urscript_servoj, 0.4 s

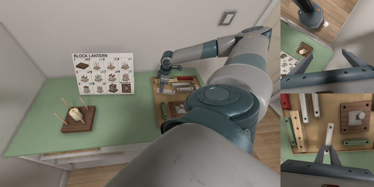R joints 61 90 -90 113 78 -64 -9, 387 -569 849, 0 0 -100, -57 82 0, 21. L joints 101 47 -71 102 -76 115 -121, 562 289 1241, 0 0 -100, 0 100 0, 128. Torso joints 766. Base. Head -46 50. Camera 108 -57 1486, 44 -46 -77, -72 -70 0
servoj([1.0652, 1.5667, -1.5647, 1.9674, 1.3540, -1.1136, -0.1485]) # right
rq_move(214) # right
servoj([1.7635, 0.8235, -1.2308, 1.7779, -1.3243, 2.0074, -2.1092]) # left
rq_move(0) # left
set_torso([0.766])
set_base([0.000, 0.000, 0.0000])
set_head([-0.8018, 0.8792])

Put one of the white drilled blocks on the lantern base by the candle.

servoj([1.1802, 1.4249, -1.4982, 2.0988, 1.3550, -1.3300, 0.0474]) # right
rq_move(255) # right
servoj([1.7636, 0.8231, -1.2308, 1.7765, -1.3245, 2.0076, -2.1102]) # left
set_base([0.000, 0.000, 0.0003])
set_head([-0.8005, 0.8790])
